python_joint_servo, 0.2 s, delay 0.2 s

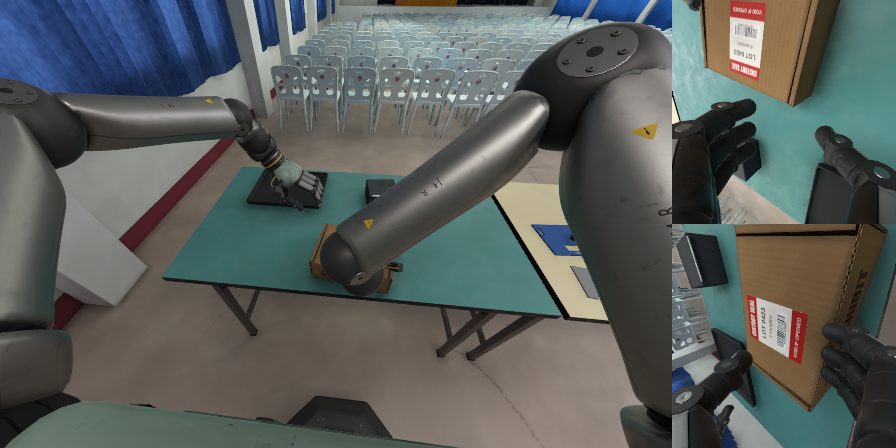R joints 118 -3 -121 126 -72 -30 37, 496 -7 139, 68 2 -73, -73 -3 -68, 64, tips 0 -39 145, 23 43 146, 0 42 146, -23 43 147. L joints 113 33 -127 77 -40 45 59, 648 144 185, 0 -53 -85, 2 85 -53, 55, tips 0 39 145, 23 -34 147, 0 -34 147, -23 -34 147. Torso joints 661. Base. Head 6 46. Camera 134 10 630, 69 7 -72, 10 -99 0
right.servo_j([2.062, -0.051, -2.120, 2.196, -1.263, -0.529, 0.639])
right.gripper.move(0.064)
right.move_thumb(0.000, -0.039, 0.145)
right.move_index(0.023, 0.043, 0.146)
right.move_middle(0.000, 0.042, 0.146)
right.move_ring(-0.023, 0.043, 0.147)
left.servo_j([1.977, 0.569, -2.224, 1.352, -0.701, 0.780, 1.029])
left.gripper.move(0.055)
left.move_thumb(0.000, 0.039, 0.145)
left.move_index(0.023, -0.034, 0.147)
left.move_middle(0.000, -0.034, 0.147)
left.move_ring(-0.023, -0.034, 0.147)
torso.move(0.661)
base.move(0.000, 0.000, 0.000)
head.move(0.101, 0.797)

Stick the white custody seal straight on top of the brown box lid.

right.servo_j([1.981, 0.024, -2.120, 2.161, -1.194, -0.453, 0.522])
right.gripper.move(0.060)
right.move_thumb(0.000, -0.040, 0.145)
right.move_index(0.023, 0.039, 0.146)
right.move_middle(0.000, 0.039, 0.147)
right.move_ring(-0.023, 0.039, 0.146)
left.servo_j([1.983, 0.583, -2.211, 1.318, -0.760, 0.815, 0.972])
left.gripper.move(0.060)
left.move_thumb(0.000, 0.040, 0.146)
left.move_index(0.023, -0.037, 0.147)
left.move_middle(0.000, -0.038, 0.147)
left.move_ring(-0.023, -0.038, 0.147)
torso.move(0.662)
head.move(0.098, 0.797)
